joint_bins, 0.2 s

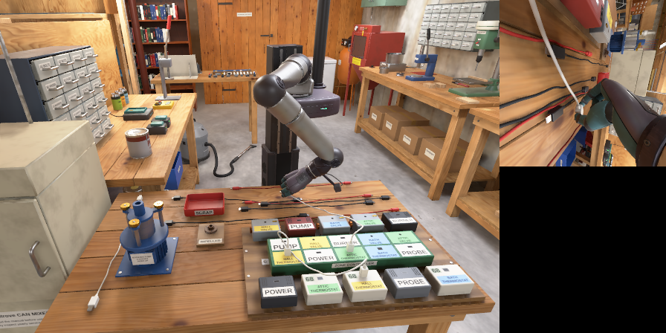R joints 36 92 38 111 75 -92 -51, 280 -109 39, -65 -23 -73, 44 -89 -10, 5, tips 15 31 125, 16 60 126, 6 44 66, -10 40 59, -21 40 53. Torso joints 905. Base. Camera 1221 -490 670, -87 21 -45, 25 97 -1

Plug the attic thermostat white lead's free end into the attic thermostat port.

137 104 143 143 131 128 141 0 128 128 128 128 128 128 128 128 128 128 129 128 128 129 127 128 128 128 128
